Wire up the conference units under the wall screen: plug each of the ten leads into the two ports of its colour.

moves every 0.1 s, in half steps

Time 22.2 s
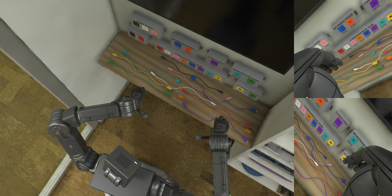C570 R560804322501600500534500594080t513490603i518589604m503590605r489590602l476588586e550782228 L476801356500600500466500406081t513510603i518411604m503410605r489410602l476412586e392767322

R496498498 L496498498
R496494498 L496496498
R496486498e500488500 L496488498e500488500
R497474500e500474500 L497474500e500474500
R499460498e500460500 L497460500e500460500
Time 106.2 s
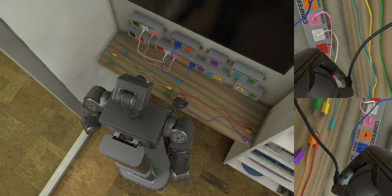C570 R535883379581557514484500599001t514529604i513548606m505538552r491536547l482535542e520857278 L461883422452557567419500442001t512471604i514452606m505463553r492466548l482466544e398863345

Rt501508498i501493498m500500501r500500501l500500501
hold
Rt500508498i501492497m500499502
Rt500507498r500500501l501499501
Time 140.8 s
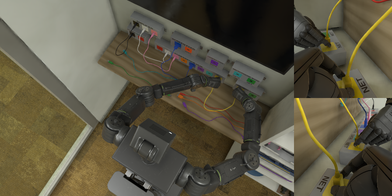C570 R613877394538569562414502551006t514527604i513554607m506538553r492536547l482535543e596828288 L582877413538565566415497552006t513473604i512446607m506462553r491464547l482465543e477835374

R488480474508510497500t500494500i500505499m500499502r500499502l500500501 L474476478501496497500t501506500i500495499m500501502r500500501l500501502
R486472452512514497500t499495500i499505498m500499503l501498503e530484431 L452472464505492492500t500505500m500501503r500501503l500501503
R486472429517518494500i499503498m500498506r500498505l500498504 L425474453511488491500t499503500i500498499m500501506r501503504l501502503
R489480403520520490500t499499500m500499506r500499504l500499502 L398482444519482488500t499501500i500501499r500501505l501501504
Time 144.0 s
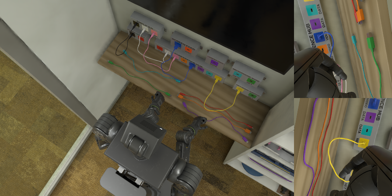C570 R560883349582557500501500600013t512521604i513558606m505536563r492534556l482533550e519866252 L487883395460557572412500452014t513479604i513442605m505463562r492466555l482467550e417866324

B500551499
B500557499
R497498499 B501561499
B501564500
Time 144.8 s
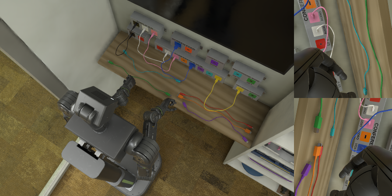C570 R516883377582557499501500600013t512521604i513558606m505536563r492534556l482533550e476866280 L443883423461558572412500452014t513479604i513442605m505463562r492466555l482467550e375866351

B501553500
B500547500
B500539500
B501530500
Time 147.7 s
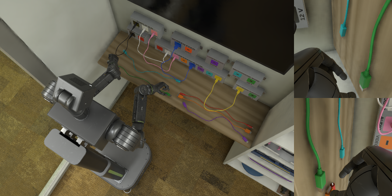C570 R508900405569565469541500591013t512521604i513558606m505536563r492534556l482533550e462867323 L412900466435565539448500415014t513479604i513442605m505463562r492466555l482467550e372868379

R499508498500502500500 L501508497
R501518497 L500518496503502501500
R501532497502504499500 L501530494
R501540497502504499500 L500538496
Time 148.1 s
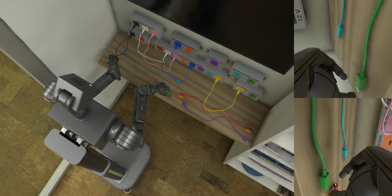C570 R508902405569565468542500591013t512521604i513558606m505536563r492534556l482533550e462867323 L412902466435565540447500415014t513479604i513442605m505463562r492466555l482467550e372868379

R499538498 L500536496e497498507
R499530498t500503500i500496500 L501528497t500497500i500503500e494498513
Rt500505500i500494500 L499516498t500495500i500505500
R499506498500498500500t500505500i500494500 Li500505500
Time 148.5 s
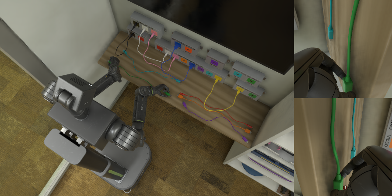C570 R508908405569565467543500590012t512522605i513556606m505536563r492534556l482533550e462867324 L412908465435565541447501415013t513478604i513443606m505463562r492466555l482467550e371867380

Rt501505500i501493500 L499504498500498500500t500496500i500506500
R501504497t501505500i501492499 Lt501496500i501507500
Rt501505500i502490499 Lt501496500i501508499
Rt501505500i502490499 Lt500496500i501510499
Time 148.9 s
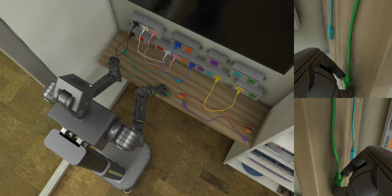C570 R508908406569565468542499591005t512528605i512553607m505536563r492534556l482533550e462867324 L413908466435564541448501415006t512473604i512446607m505463562r492466555l482467550e372867380

R500502496t501502499i501493498 L496502498t500496500i501510499
R500496493t501507497i502489496m500500499r500500499l500500499 L494496494t500499499i501507498
R499480487t502512496i503484494m500500497r500500497l500500498 L492480488497502499500t501494498i502511496m500500499r500500499l500500499
R498458478t502516495i503483494l501500498 L491458482497506499500t502487496i503515494m500500497r500500497l500500498
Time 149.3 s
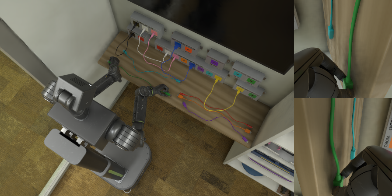C570 R508907405569565468542500591003t512527604i513550606m505536562r492534555l482533549e462867324 L412907465435565540448501415005t512474605i513450606m505463562r492466555l482467550e371868380

R495428463501496502500t501512496i501489496m500500497l501500498 L489428467500514500500t502485495i502512495
R493410448501490502500t501508498i501493498m500500497r500500498l501500498 L487410449500522500500t502489497i501507498m500500497l501500498
R489408441499482498500t501509497i501491497r500500498l500500498 L494408428501530502500t502488496i501509497m500500497r500500498l501500498
R481422444500476496500t501511497i502489497m500500497r500500498l500500498 L505420411504536502500t502488496i502512496r500500498
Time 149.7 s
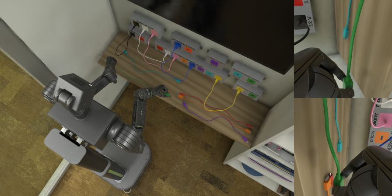C570 R507896399570566471539499592003t512528605i513550606m505537558r492533552l483533547e461868314 L411896460440565546440501420004t512473604i513450606m505463559r492466553l483467548e362868374

R475444457497468492500t501512496i502488496r500500498l500500498 L522444396506542506500t501487496i502514495m500500497r500500498l500500498
R471462469498464489500t501514495i502486495m500500497r500500498e529494430 L534462389507546507500t501486495i502515494r500500498l500500498e451490430
R468472475497462488500t502515495i502485494r500500498l500501498 L541472386509546506500i503516494m500500498r500500498e458488430
R467478478498462489500t502516495m500500498r500501498 L544476389509544506500m501500498r500499498l500500498
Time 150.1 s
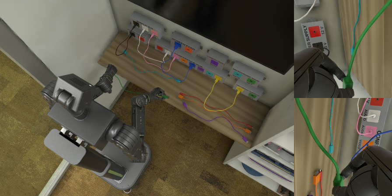C570 R502886392578561486518499598003t512528604i513550606m505537555r492533549l482533545e465868301 L416886440453561564420501440003t512472604i513450606m505463556r492467550l482467545e353866363

R474482481499468491500t502515495i503485494m500501498 L535480406508538505500m500500498l500499499
R480486487498476494500l500501499 L526486429505528504500
R489492493500486496500t502513496i502487496r499501499 L515494460504516502500t502486495m500499498r500499499l500499499
Rt502508498i501491498 Lt502488496i501513495
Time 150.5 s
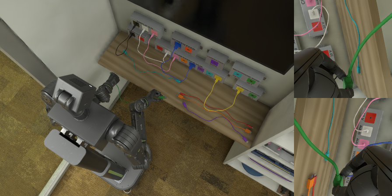C570 R498883390582558499502500600003t512528604i514550606m505538553r492534548l482535543e469866294 L421883427464557574410501456003t512472604i514450606m505463554r492465548l482466544e347864358

Ri500493498r500501500 L502500496t502492498i500509497l500499499
Rm500500501l500500501 Lt502493498i500507498m500500501r499499500l500499500
Rr500501501 Ll500500501
Rm500500502 Lm500501502r500500501
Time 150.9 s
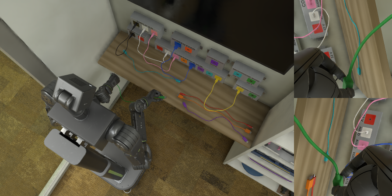C570 R498883390582557500501499600004t513528605i513551606m505538554r492535548l482535544e470866294 L422883427465557574410501457005t513473604i513449606m505462553r491464548l482465543e347864357

hold
R501500497
R503500498
hold
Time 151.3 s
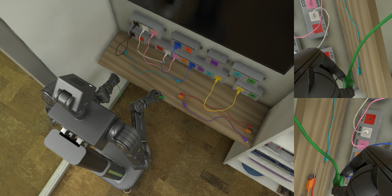C570 R498883390582557500501499600004t513528605i513551606m505538555r492536549l482535544e470866294 L422883427465557574410501457004t513472604i513449606m505463555r492465549l482466544e347864357

hold
hold
hold
B501496498
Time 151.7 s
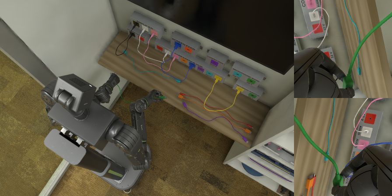C570 R499883390582557500501499600004t513528605i513551606m505538555r492536549l482535544e470866294 L422883427465557574410501457004t513472604i513449606m505463555r492465549l482466544e347864357

B503488494
B506478489
B508468483
B510459478
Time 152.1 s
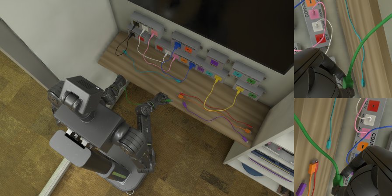C570 R511883383582557496505500600004t513528605i513551606m505538555r492536549l482535544e477866289 L436883423468557576408501460004t513472604i513449606m505463555r492465549l482466544e357864356

B511451475
B513444472
B514440469
B515437467
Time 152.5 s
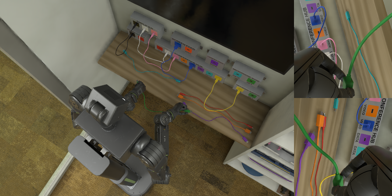C570 R536883368581557490512499599004t513528605i513551606m505538555r492536549l482535544e496866275 L463883413474557578406501467004t513472604i513449606m505463555r492465549l482466544e382864352

B515435466
B515434466
B515436467
B514439468
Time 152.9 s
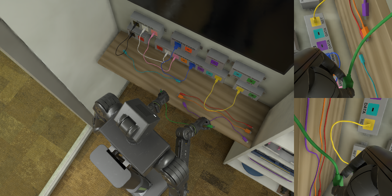C570 R567883344580557482522499598004t513528605i513551606m505538555r492536549l482535544e518866256 L499883397481557580403501477004t513472604i513449606m505463555r492465549l482466544e411864345

B513444471
Lt500493498 B511450474
B510457478
B508466482
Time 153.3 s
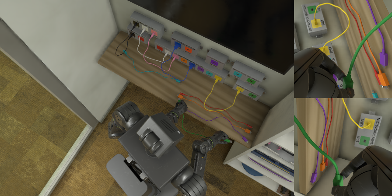C570 R591883322578557475530499595004t513528605i513551606m505538555r492536549l482535544e533866240 L528883379488557581401501485004t513472604i513449606m505463555r492465549l482466544e434864336

B507475487
B504485492
hold
hold
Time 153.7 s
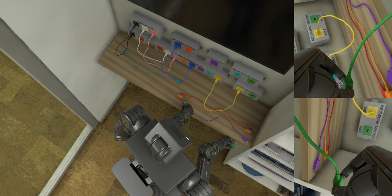C570 R596883316578557474532499595004t513528605i513551606m505538555r492536549l482535544e538866234 L535883375490557582401501487004t513472604i513449606m505463555r492465549l482466544e441864333

hold
hold
hold
hold
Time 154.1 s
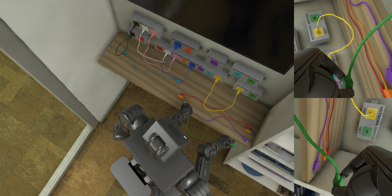C570 R596883317578557474532499595004t513528605i513551606m505538555r492536549l482535544e538866234 L534883376490557582401501487004t513472604i513449606m505463555r492465549l482466544e441864334

hold
hold
hold
R502496504500496500500t500508498 L507500495500504500500
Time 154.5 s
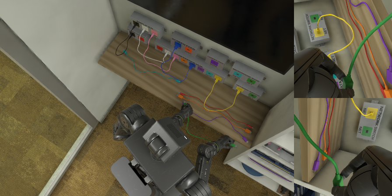C570 R596883317578557474532499595004t513528605i513551606m505538555r492536549l482535544e538866234 L534883376490557582401501487004t513472604i513449606m505463555r492465549l482466544e441864333

R509492508500490500500 L519498487500508500500
R520484516500480500500 L539498475500516500500
R528480523500470503500 L556498463499524502500
R536474532500462503500 L572500453499532502500
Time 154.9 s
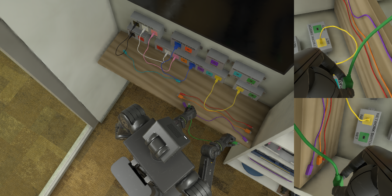C570 R599880320580558484520500598004t512528605i513551606m505538555r492536549l482535544e543865233 L542883371498557582400500498004t513472604i513449606m505463555r492465549l482466544e445865334

R542470537500456503500t501509497i501491497 L584500447497536500500t500492498i501509497
R544464544500454503500t502511497i502490497m500500499 L590500447497538500500t500490498i502511497
R539458550500454503500t502512496i502489496r500500499 L593498452497536500500t501489497i502512496m500500499r500499499e566510546
R530446561500456503500t502513496i502487496m500500498l500500499 L597496463497532500500t501487496i502513496l500500499e577506560
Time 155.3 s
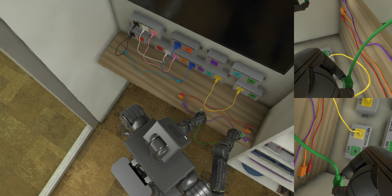C570 R607874329581559505493500600003t512528605i513550606m505538554r492536548l482535544e560861232 L558883362515558580402500519004t512472605i513450606m505463554r492464548l482466544e454867338

R522434575500458503500t502515495i502486495 L600494479497526500500t501486495i502514495e590500573
R510422589499462504500t502516494i502485494 L603492494496522502500t502485494i503516494m500499499r500500499l500499499e598494570
R503412598499464504500r500501499 L606490506496516502500t502485495e602490555
R499408602499466504500t502515495 L608488511494514501500
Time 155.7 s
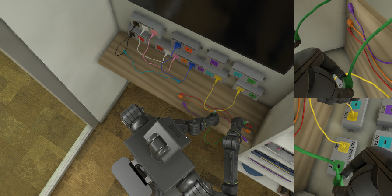C570 R609861345576561522471501596003t512529604i513551606m505538553r492536547l481535543e576854241 L577882361524559577405499530003t512472604i514450606m506462553r492464547l481465543e471867349

R496406603499466504500 L608486513494512501500t502486495
R497408601498466506500 L609486512494512501500
R497412598499464504500 L609486515496512499500
R501426591499462504500 L609486515496512499500
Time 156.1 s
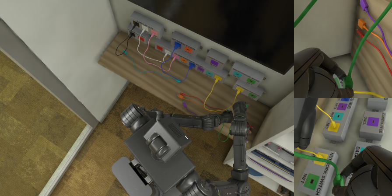C570 R609846363569563536452501588003t512528604i513550606m505538553r492536547l481535543e588846258 L597880363529561574407499537004t512472604i514450606m506462553r492464547l481465543e488863353

R507442580499460504500 L607486518494512501500
R511464569497456503500 L602486524494514501500
R514478558499454504500 L593486532494516501500e584442540
R517488552499452504500 L581488543494518501500t503486495e574434555
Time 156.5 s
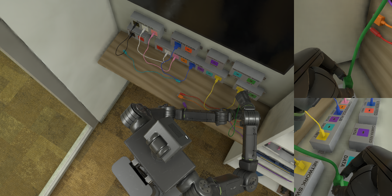C570 R611841375556565552431501573003t512528604i513550606m505538553r492536547l481535543e595836268 L615878367534564569410499545004t512472604i514450606m506462553r492464547l481465543e504855356

R518492551499454504500 L571490553494518501500e564434555
R519492546500460503500 L557492557494516501500e554440544
R515494541502466501500 L544492551494512501500
R510494529502478501500 L528492538
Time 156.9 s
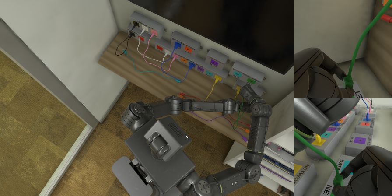C570 R614840384541566563416500554003t512528604i513550606m505538553r492536547l481535543e597829276 L625877376539566564415500552004t513472604i514450606m506462553r492464547l481465543e514845364

R505496519500486500500 L515494523
Rt502513496i502487496 L505496512500502500500t503490497i501511496
Rt502509498i501491498 Lt503493499i500507498
Rt502508497i501493498r500500501 Lt502493498m500501501r499500501l501501501
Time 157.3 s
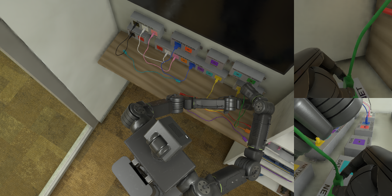C570 R615840386538566564414500551003t512528605i513551606m505538553r492536547l481535543e596828280 L627877378540566564415499553004t514473604i514450606m506462553r492464547l481465543e516842366

Rt502508498m500500501r500499501l501500501 Lt501492498
Rm500500502
Rr500499501
hold
R496498499
R494498501 L494498498
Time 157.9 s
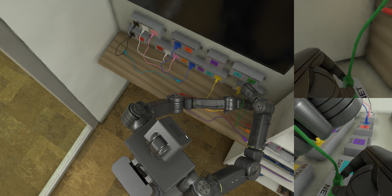C570 R615840386538566564414500551003t513528605i513551606m505538555r492535549l482535544e596828280 L627877378540566564415500553004t514472605i513449606m506463554r491464548l482466544e516842366

hold
L496498499
hold
hold
R502498507496500502500 L502496507497500500500t499492498m500500501r500501501l500500501
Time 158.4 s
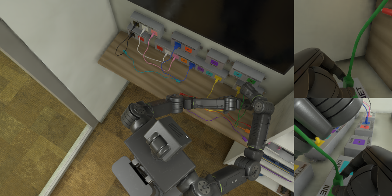C570 R614840386538566564414500551003t513528605i513551606m505538555r492535549l482535544e596828280 L626877378540566564415500553004t514472605i513449606m506463554r491464548l482466544e516843366

R506498515492498504500 L506494515493500502500
R507498516 L506492518
R504500511 L503496513
R501498506 L499496507
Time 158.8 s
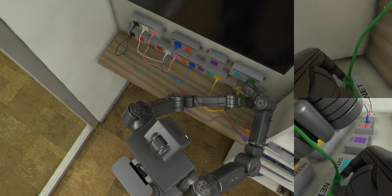C570 R616840388536569562413500550003t513528605i513551606m505538555r492535549l482535544e596825284 L628876381539568562415500553004t513472605i513449606m506463555r491465549l482466545e517840367

R499498502 L499498502
R499498502 L499498502
R500498503 L500498503
R502498507t500508497 L501498508
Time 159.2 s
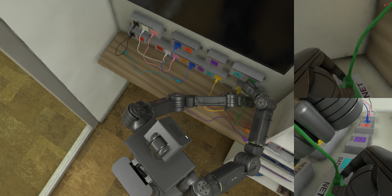C570 R616840389536569562413500550003t513528605i513551606m505538555r492535549l482535544e596824285 L628876381539568562415500553004t513472605i513449606m506463555r491465549l482466545e518840367

R502500510 L504498511
R502500510t499509497i501491497 L502498510
Rt500510497i502489497
Rt500511497i502488497m500500499r500501499
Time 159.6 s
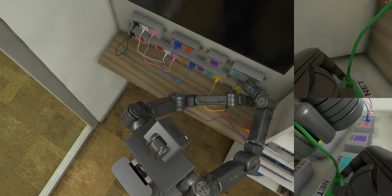C570 R617840390536569562413500550003t513529604i513551606m505538555r492535549l482535544e595824286 L629876383539568562415500553004t513472605i513449606m506463555r491465549l482466545e519838367

Rt500513496i502487496l500500499 Lt500491497i501509497
Rt500514495i502485495m500500498 Lt500489496i501511496m500500499r500499499l500500499
Rt500518493i503481492m500500499 L497500503t501486495i502515495
R502500504498496499500t502527487i506472486 L498502506502504501500t502478491i504522491
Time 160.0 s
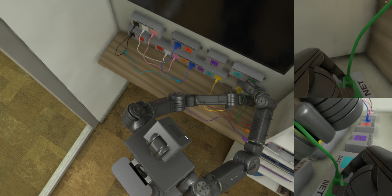C570 R617840390536569562413500550002t513529604i513551606m506538553r492536548l482535543e595824286 L629876383539568562416500554003t514472604i513450606m506463554r491464548l481466544e519838367

R506500508498492496500t502530485i506469484 L497504510503506505500t503470485i506530484r500500499
R508500512 L499504514
R509502515r500500499 L502502517i506531484m500499499l500499499
R510502519i506469483 L503502518i506531483r500499499
